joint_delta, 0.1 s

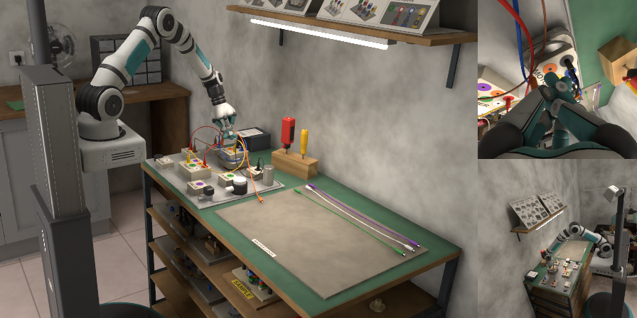R joints -24 44 91 -31 50 122, 636 150 131, 15 -37 -92, 21 -90 40, 23, tips 0 8 140, -28 0 128, 6 -27 133, 21 -8 135, 11 18 136. Torso joints 750. Base. Camera -353 -1459 817, 50 78 -38, 85 -53 2

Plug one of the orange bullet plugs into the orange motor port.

R501492503502504496542t500522479i488513480m468490469r506471469l535488466 B500500500
